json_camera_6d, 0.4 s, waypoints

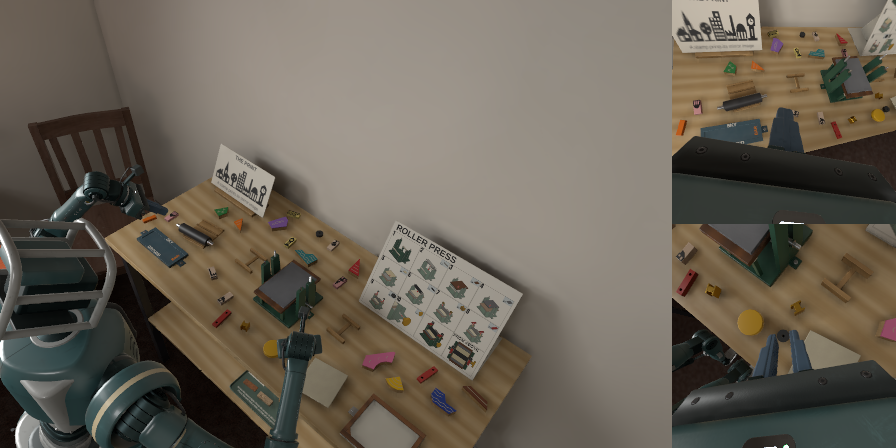R -103 337 1352, -10 25 96, 99 -9 13, 18. L -517 -40 1472, 58 30 75, 47 63 -62, 0. Base. Camera 1298, 5 -72 -69
{"right": {"position": [-0.103, 0.337, 1.352], "rotation": [-0.118, -0.965, 0.236, 0.988, -0.091, 0.126], "gripper": 0.018}, "left": {"position": [-0.517, -0.040, 1.472], "rotation": [0.659, -0.718, -0.225, 0.474, 0.628, -0.617], "gripper": 0.000}, "base": [0.000, 0.000, 0.000]}

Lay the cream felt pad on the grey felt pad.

{"right": {"position": [-0.096, 0.370, 1.322], "rotation": [-0.436, -0.877, 0.205, 0.889, -0.455, -0.058], "gripper": 0.033}, "left": {"position": [-0.517, -0.040, 1.471], "rotation": [0.659, -0.718, -0.225, 0.474, 0.628, -0.617], "gripper": 0.000}, "base": [0.000, 0.000, 0.000]}
